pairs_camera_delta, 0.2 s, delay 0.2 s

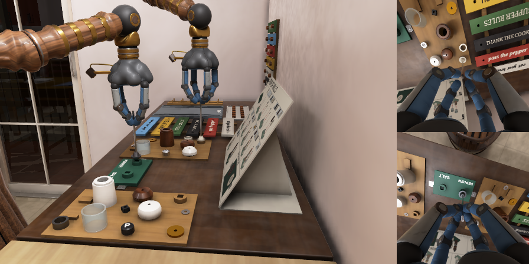R -196 -38 907, 2 96 30, 60 -25 76, 1, tips 0 -11 178, 10 0 179, 0 10 179, -10 0 179. L 8 -124 1097, 1 95 30, -40 -27 88, 21, tips 0 20 179, 20 0 179, 0 -20 179, -20 0 179. Base. Camera 390, -1 -95 -30

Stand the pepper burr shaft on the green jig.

R: position x=+0 y=+13 z=+4 rotation rx=+0.1 ry=+0.0 rz=-0.1 grip=-1 thumb thumb_x=+0 thumb_y=+6 thumb_z=-3 index index_x=-8 index_y=+0 index_z=-5 middle middle_x=+0 middle_y=-9 middle_z=-5 ring ring_x=+10 ring_y=+0 ring_z=-5 | L: position x=+0 y=+37 z=+12 rotation rx=+0.0 ry=+0.0 rz=-0.1 grip=+1 index index_x=+0 index_y=+0 index_z=+0 middle middle_x=+0 middle_y=+0 middle_z=+0 ring ring_x=+0 ring_y=+0 ring_z=+0 | base forward=+0 left=+0 turn_left=+0.0
